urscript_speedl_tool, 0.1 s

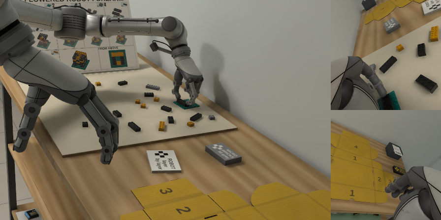R -118 318 598, 0 100 0, 100 0 -2, 104, tips 9 -10 133, 25 112 135, 7 113 135, -11 113 131. L 106 575 1438, -5 100 -5, -62 1 79, 26, tips 15 -20 122, 19 -76 123, 7 -48 69, -11 -46 61. Base. Camera 598, 3 39 92, 100 -8 0

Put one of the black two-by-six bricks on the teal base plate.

speedl(in_tool([-0.001, 0.003, 0.002, 0.00, 0.00, 0.00]), a=5) # right
rq_move(0) # right
set_thumb([0.000, 0.000, 0.000]) # right
set_index([0.000, 0.000, 0.000]) # right
set_middle([0.000, 0.000, 0.000]) # right
set_ring([0.000, 0.000, 0.000]) # right
speedl(in_tool([-0.002, -0.004, -0.010, 0.00, 0.00, 0.00]), a=5) # left
rq_move(230) # left
set_thumb([0.000, 0.000, 0.000]) # left
set_index([0.001, 0.010, -0.002]) # left
set_middle([0.000, 0.000, 0.000]) # left
set_ring([0.000, 0.000, -0.011]) # left
set_base([0.000, 0.000, 0.00])
